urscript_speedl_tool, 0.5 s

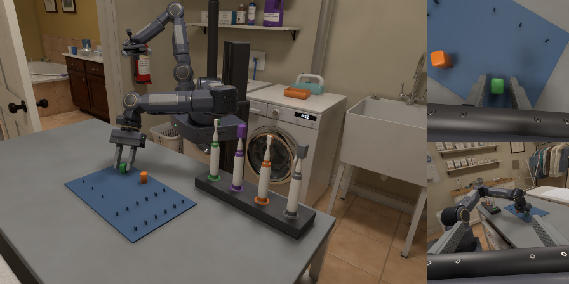R -364 168 1457, 41 7 -91, -91 8 -41, 110. L -293 469 856, -13 85 -50, -97 0 24, 36. Base. Camera 502, 1 40 92, 100 -3 0

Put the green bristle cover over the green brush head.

speedl(in_tool([0.000, 0.000, 0.000, 0.00, 0.00, 0.00]), a=5) # right
rq_move(0) # right
speedl(in_tool([0.012, -0.001, -0.021, 0.00, 0.00, 0.00]), a=5) # left
rq_move(215) # left
set_base([0.000, 0.000, 0.000])
